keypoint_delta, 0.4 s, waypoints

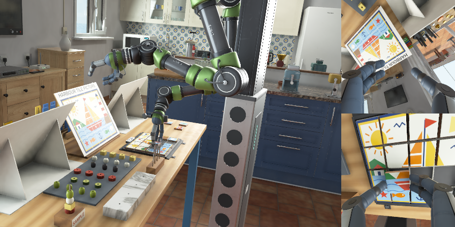R -27 544 1482, -4 99 -14, 27 15 95, 45, tips 0 -31 145, 12 31 146, -12 30 146. L -274 222 1302, -67 66 35, -71 -42 -57, 53, tips 0 36 145, 12 -35 147, -12 -34 146. Base. Camera 588, 2 26 97, 100 -9 0

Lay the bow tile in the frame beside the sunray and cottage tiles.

R500516499505503514497498486t500503499i500497499m500496499 L500500500496498498503502503t500500500i500499499m500500500 B500500500
